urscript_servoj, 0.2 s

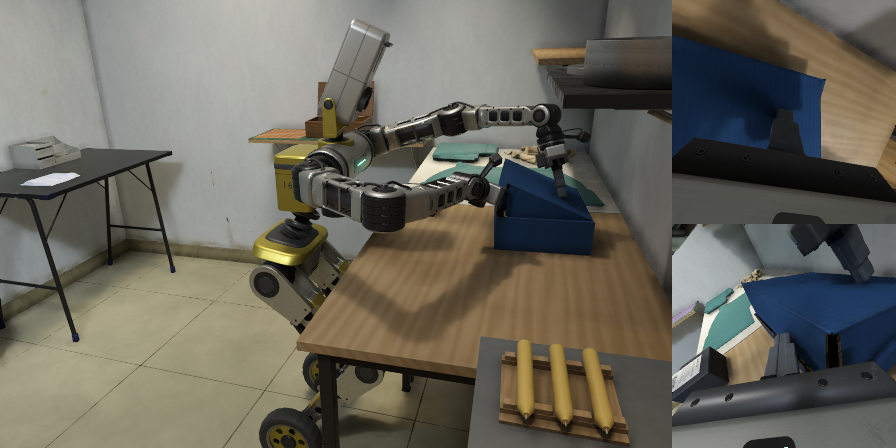R joints 92 43 -94 111 -86 14 9, 480 34 898, 35 89 -30, 89 -41 -20, 0. L joints 107 10 -102 43 114 -73 37, 643 57 898, 27 -29 -92, 4 -95 31, 0. Torso joints 219. Base. Camera 526 -1364 1307, -32 88 -34, 94 33 -4
servoj([1.6026, 0.7468, -1.6451, 1.9325, -1.5068, 0.2504, 0.1490]) # right
rq_move(255) # right
servoj([1.8607, 0.1722, -1.7788, 0.7486, 1.9855, -1.2797, 0.6373]) # left
rq_move(255) # left
set_torso([0.219])
set_base([0.000, 0.000, 0.0000])

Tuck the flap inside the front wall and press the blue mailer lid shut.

servoj([1.5925, 0.7462, -1.6544, 1.9283, -1.5230, 0.2402, 0.1565]) # right
servoj([1.8559, 0.1761, -1.7785, 0.7604, 1.9859, -1.2760, 0.6429]) # left
set_base([0.000, 0.000, -0.0001])
